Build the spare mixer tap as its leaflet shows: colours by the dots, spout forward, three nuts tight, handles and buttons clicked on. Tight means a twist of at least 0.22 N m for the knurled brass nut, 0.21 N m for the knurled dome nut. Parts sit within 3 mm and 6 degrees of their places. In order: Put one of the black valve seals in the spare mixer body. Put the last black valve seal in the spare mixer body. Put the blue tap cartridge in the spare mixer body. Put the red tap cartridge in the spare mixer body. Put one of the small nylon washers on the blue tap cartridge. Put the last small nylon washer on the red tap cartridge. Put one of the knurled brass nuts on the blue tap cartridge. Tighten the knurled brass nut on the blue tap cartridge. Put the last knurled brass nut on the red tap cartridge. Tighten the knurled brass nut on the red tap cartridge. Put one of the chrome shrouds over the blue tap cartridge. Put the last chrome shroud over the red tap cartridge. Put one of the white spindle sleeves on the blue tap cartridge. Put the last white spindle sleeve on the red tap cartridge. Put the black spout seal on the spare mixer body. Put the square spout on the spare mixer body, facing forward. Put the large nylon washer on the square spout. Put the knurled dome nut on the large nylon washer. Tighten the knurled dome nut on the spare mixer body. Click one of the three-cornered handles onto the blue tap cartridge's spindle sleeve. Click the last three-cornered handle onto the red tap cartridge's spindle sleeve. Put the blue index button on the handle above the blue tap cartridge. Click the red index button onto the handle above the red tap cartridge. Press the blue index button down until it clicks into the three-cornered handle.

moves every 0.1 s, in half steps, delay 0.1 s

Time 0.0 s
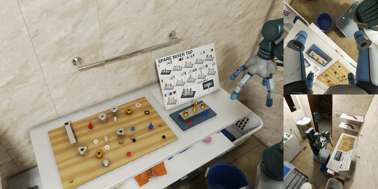C542 R614646422500600500412500452160t500407658i593500658m500593658r407500658e639616365

hold
R500496500
R500482500e500482500
R500466500e500464500
R500454500e498456501
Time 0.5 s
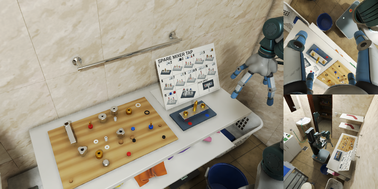C542 R614643423500600500412500452160t500407658i593500658m500593658r407500658e638615365

R500448500e496458505
R498450501e498458504
R500456500e500456500
R500458500e502456499
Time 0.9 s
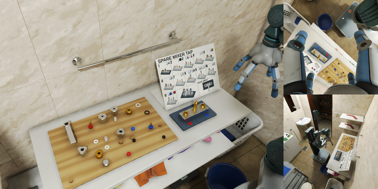C542 R614632423500600500412500452160t500407658i593500658m500593658r407500658e638606366

R500458500e500456500
R500462500e500458497
R500472500e504460492
hold
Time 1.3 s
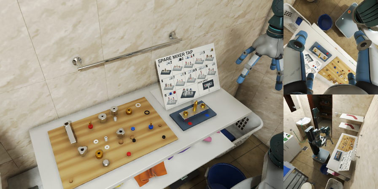C542 R614624423500600500412500452160t500407658i593500658m500593658r407500658e638596365

hold
hold
hold
hold
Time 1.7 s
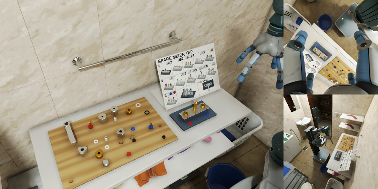C542 R614623423500600500412500452160t500407658i593500658m500593658r407500658e639593365

B500500501
B500500508
B500500521
B500500536
R497500500 B500500548
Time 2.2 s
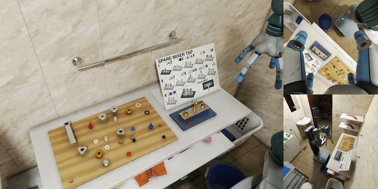C542 R611623422500600500413500450160t500407658i593500658m500593658r407500658e637593365

B500500558
B500500566
R499498498 B500500572
B500500574
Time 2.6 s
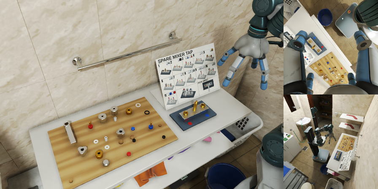C542 R593623418500600500423500436160t500407658i593500658m500593658r407500658e629593366

B500500574
R500500500 B500500571
B500500566
B500500557
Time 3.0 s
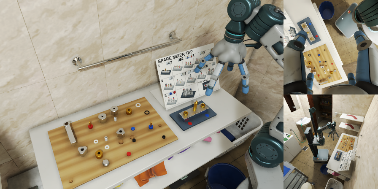C542 R571623409500600500439500421160t500407658i593500658m500593658r407500658e617593366

B500500547
B500500534
R501500502 B500500521
B501500508
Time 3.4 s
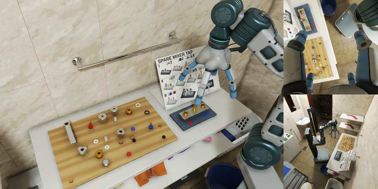C542 R558623400500600500452500413160t500407658i593500658m500593658r407500658e610593364

B507500501
R501500502 B519500499
B531500499
B542500500
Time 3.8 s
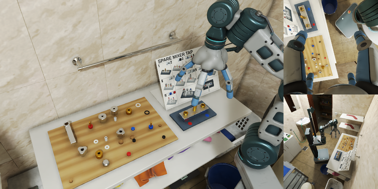C542 R555623400500600500453500412160t500407658i593500658m500593658r407500658e606593366

B551500500
B558500500
B562500500
B563500501
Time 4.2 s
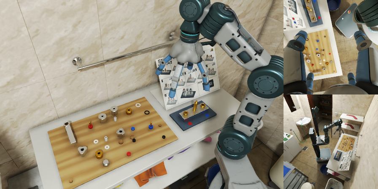C542 R535623411500600500453500412160t500407658i593500658m500593658r407500658e587593376

B562500501
B558500501
B551500501
B542500500
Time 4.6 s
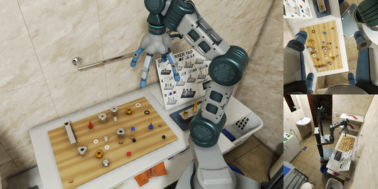C542 R511623423500600500453500412160t500407658i593500658m500593658r407500658e564593389

B532500500
B520500500
hold
hold
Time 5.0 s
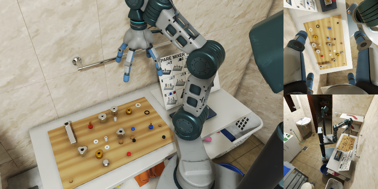C542 R498623430500600500453500412160t500407658i593500658m500593658r407500658e551593395

hold
hold
hold
hold
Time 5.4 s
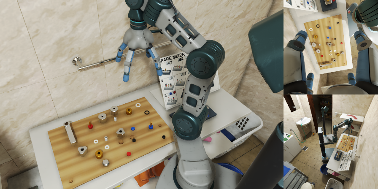C542 R498623430500600500453500412160t500407658i593500658m500593658r407500658e551593395

hold
hold
hold
Ri506500497r494500497
Ri517500491r483500491
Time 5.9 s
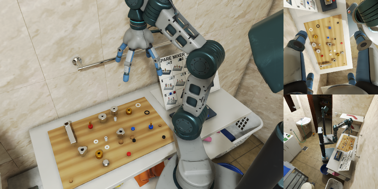C542 R498623430500600500453500412160t500407658i593500658m500593658r407500658e551593395

Ri519500490r481500490
Ri521500487r479500487
Ri516500488r483500488
Ri511500491r489500491
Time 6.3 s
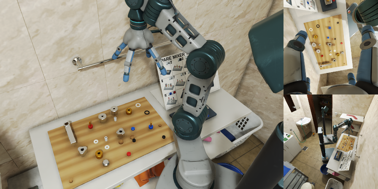C542 R498623430500600500453500412160t500407658i613500648m500593658r387500648e551593395

Ri506500494
Ri503500497r497500497
R500504500t500507500m500493500
R497522500t500512500m500488500r499500499
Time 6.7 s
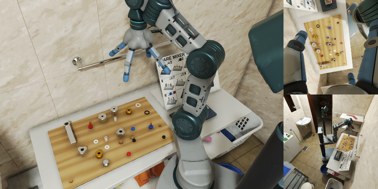C542 R498623430500600500453500412160t500407658i623500639m500593658r377500639e551593395

R493544498t500511500m500489500
R490568497t500511499m500490499
R490578497500504500500t500511500m500489500
R492566499500518500500t500511500m500489500
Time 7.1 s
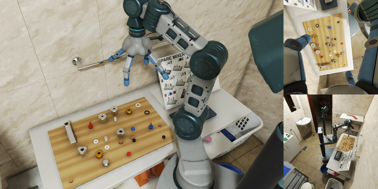C542 R497632430500600500453500412141t500421658i624500638m500580658r376500638e553594394

R494546499501530502500t500512500m500489500
R496534498501536502500t500511500m500489500
R496530498500538500500t500512500m500489500
R496528498500538500500t500512500m500489500
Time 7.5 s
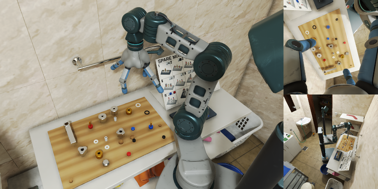C542 R495644429500600500438500422112t500436658i624500638m500567658r376500638e556594393

R494528499500538500500t500512500m500489500
R497526500500538500500t500512498m500488500
R497524500500538500500t500512487m500488499
R497524500500538500500t500512480m500488490
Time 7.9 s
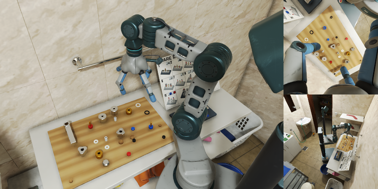C542 R495650429500600500418500443084t500451657i624500638m500554658r376500638e555594392

R496524498500536500500t500512475m500488481
R496524498501536502500t500511482m500487472
R497524500500538500500t500510490m500489478
R497524500500538500500t500509497m500489487
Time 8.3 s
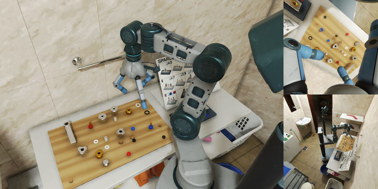C542 R494655429500600500405500468050t500468631i624500638m500537640r376500638e555594391

R496526501500538500500m500490495
R496526498500536500500t500504499i499500501m500498497r501500501e500500503
R496528498500536500500t500507495i495500504m500492493r504500503e501500504
R497530500500538500500t500502499i499500501m500497499r501500501
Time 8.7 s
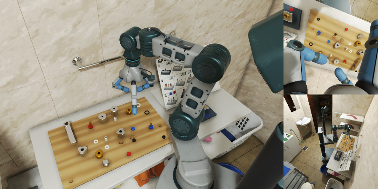C542 R493660429500600500400500496030t500477627i624500638m500526627r376500638e554594391

R494534499500536500500t500503498i496500504m500492497r503500503
R493546498501530502500t500497503i503500498m500502504r498500498
R493556498501522502500t500497502m500501503
R492564499500512500500
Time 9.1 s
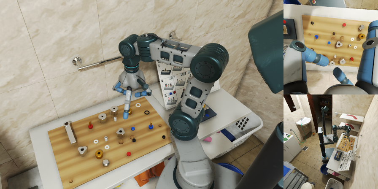C542 R492669428501600500402500522021t500480625i621500641m500521624r378500640e553594391

R492564499
R493552498
R496536498
hold
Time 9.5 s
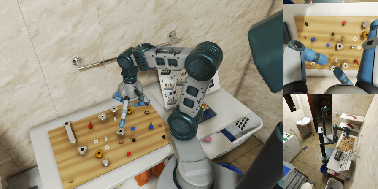C542 R490681428501600500404501527026t500478627i624500638m500523627r376500639e549594393

R500504500
R500500500
hold
R499504498500498500500
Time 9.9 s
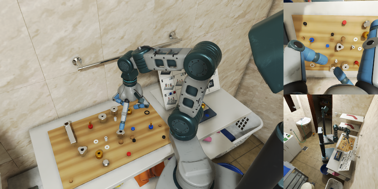C542 R490684428501600500404500527026t500477627i624500638m500523627r376500639e548594394

R502518493500492500500
R505534489500486500500
R505548486498478501500
R505556484498472501500
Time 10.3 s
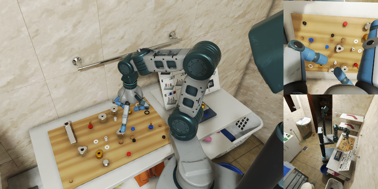C542 R490687427501600500402501521026t500477627i624500638m500523627r376500639e547594394

R507556482501468502500
R507554482501466502500
R505552484500466500500
R505554484500468500500e479502523
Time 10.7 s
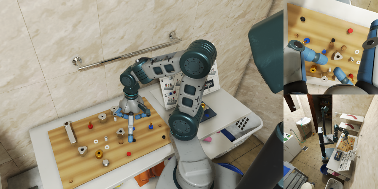C542 R491699423500600500400500499026t500477627i624500638m500523627r376500639e545594396

R505554484500466500500e482506526
R508554484501468502500e479510523
R507554482500470500500e476512518
R505550484500476500500e472512513
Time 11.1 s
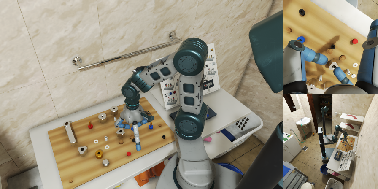C542 R493711420500600500403500474026t500477627i624500638m500523627r376500639e540595401

R503540488498482501500e480512510
R503528490500488503500
hold
hold
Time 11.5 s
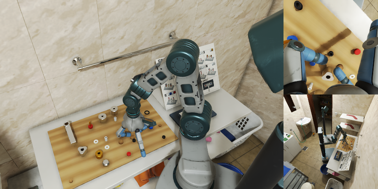C542 R493720417500600500408500460026t500477627i624500638m500523627r376500639e535597403

R500500500
hold
R500502500
R500510500
R500518500
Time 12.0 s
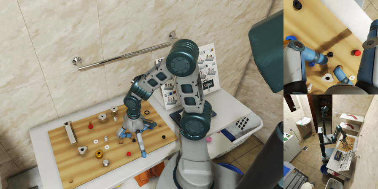C542 R494721417500600500408500460026t500477627i624500638m500523627r376500639e535597403

R502522499
R502524499e485514506
R502526499e483516507
R500526500500500500500e479516508
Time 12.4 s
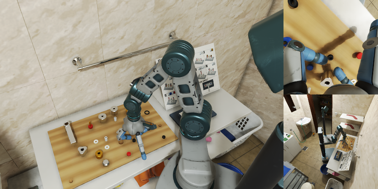C542 R494725417500600500408500460026t500477627i624500638m500523627r376500639e531599404

R498526501e479512508
R500526500
R500520500
R502516499r499500499
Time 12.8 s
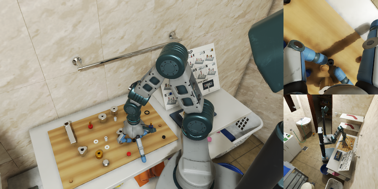C542 R494731417500600500408500460026t500477627i624500638m500523627r375500637e527602406

hold
Rr502500502
Rr504500504
hold
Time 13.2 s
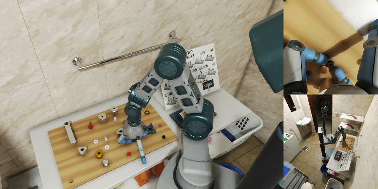C542 R494732417499600501408500460026t500477627i625500637m500523627r371500633e525603406

Rt500505500m500495500r506500505
Rr505500505
Rt500505500m500495500
Rt500505500m500495500
Rt500505500m500495500
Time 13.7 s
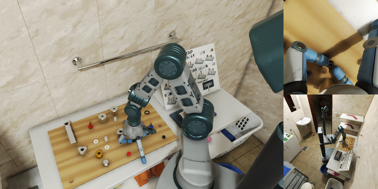C542 R494732417499600501408500460017t500482627i625500637m500518627r371500633e525603406

Rt500505500m500495500
Rt500500499m500499499
Rt500500498i496500504m500498497r506500506
Ri493500507
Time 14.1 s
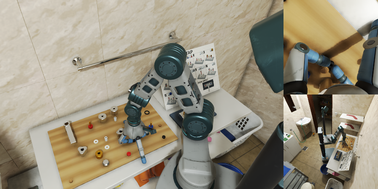C542 R494732417499600501408500460011t500485627i625500637m500516628r372500634e526603406

Rt500502499m500497498
R500506500i493500507r507500507
Ri493500507
hold
R500506500i492500506
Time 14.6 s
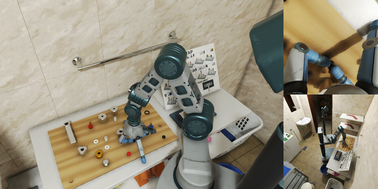C542 R494732417499600501408500460009t500486627i623500639m500514626r372500634e526603406

R500502500
R500498500i493500506r507500507
R500494500i493500505r507500507
R502492499t500501499i493500505r507500507
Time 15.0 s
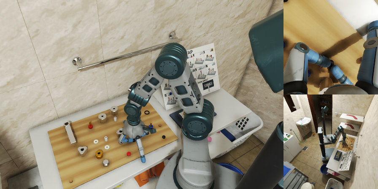C542 R494731417499600501408500460008t500486626i620500642m500514626r374500637e526602406

R502490499i493500505r507500507
R500486500i493500505r508500506
R500478500i493500505r508500506
R500470500i493500504r507500505
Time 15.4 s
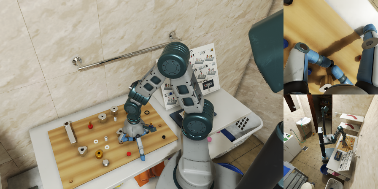C542 R494728417500600500408500460008t500487626i611500648m500514626r383500644e528601405

R500466500i493500504r507500505
R500470500i494500504r507500505
R500484500r507500505
Rr506500503
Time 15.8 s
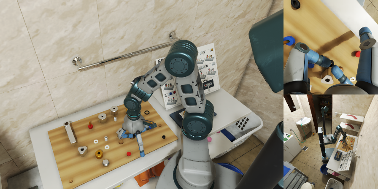C542 R494722417500600500408500460008t500487626i604500653m500514626r391500650e534598404

R500500500r503500502
hold
R503498500r503500501
R517494510500502500500r501500500
R534490520500506500500r501500500e538500502
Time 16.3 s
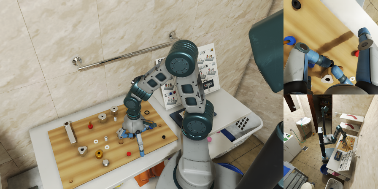C542 R494722417500600500408500460008t500487626i602500654m500514626r396500653e534598404

R555484532500510500500r501500500e560500501
R570478538500512500500e572496497
R579474544500516500500e577492493
R586472546500520500500e579490489
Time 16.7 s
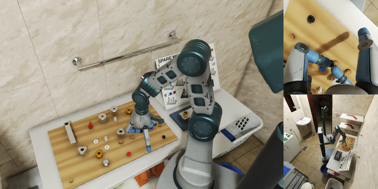C542 R505718423500600500406500466008t500487626i602500654m500514626r398500653e546597403

R590472548500522500500e577494486
R591472550499522498500
R588472550499524498500
R587472551502524499500
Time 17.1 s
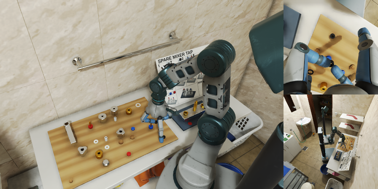C542 R523712433500600500402499481008t500487626i602500654m500514626r398500653e562596401

R588472550502524499500
R590472548499524498500
R589472551499524498500
R589472551502524499500
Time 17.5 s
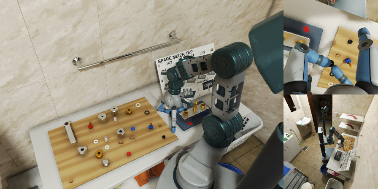C542 R542706443500600500400500498008t500487626i602500654m500514626r398500653e573595397

R588472550502524499500
R587472548502522499500
R584474548500520500500
R579476544499516498500e527506513
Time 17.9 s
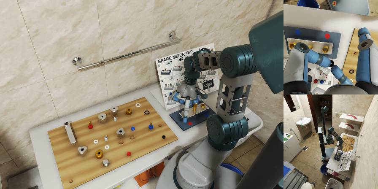C542 R561700454500600500401500516008t500487626i602500654m500514626r398500653e579595396

R570486538500512497500
R554498530502510499500
R534512520
R518520511500504500500
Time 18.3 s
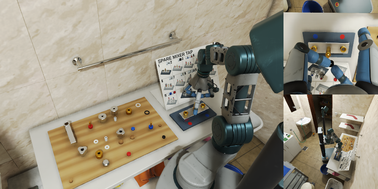C542 R576697462500600500403500525008t500487626i602500654m500514626r398500653e583596400

hold
R501504502502500499500
hold
hold
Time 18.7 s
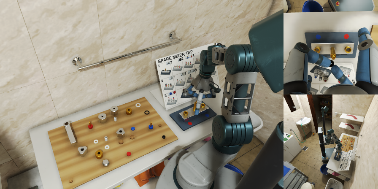C542 R579700464500600500404500527008t500487626i602500654m500514626r398500653e584597402

R513510508
R527520517
R540534525
R544546527m500498499
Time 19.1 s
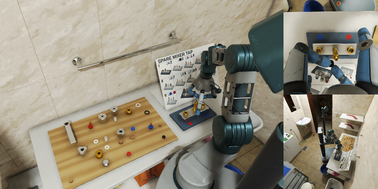C542 R581702465500600500404500527008t500487626i602500654m500514626r398500653e584598404

R538552525
R527550517
R514542509
R505532504
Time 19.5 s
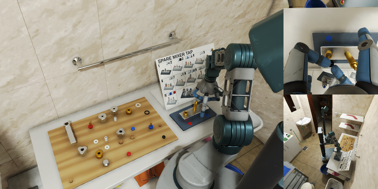C542 R589712470500600500404500527008t500487626i602500654m500514627r398500653e587603413

R500518500
hold
hold
hold
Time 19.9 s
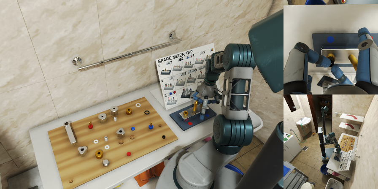C542 R590716471500600500404500527008t500487626i602500654m500514627r398500653e587604416

R500504500
R502506499
R502508499
R500508500t500501500
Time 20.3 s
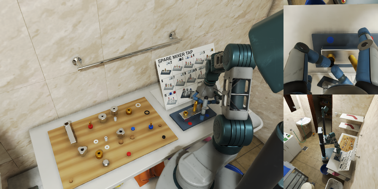C542 R590717471500600500404500527008t500487626i602500654m500514627r398500653e588604416

R500508500
R500508500
R500510500t500502499
R500512500
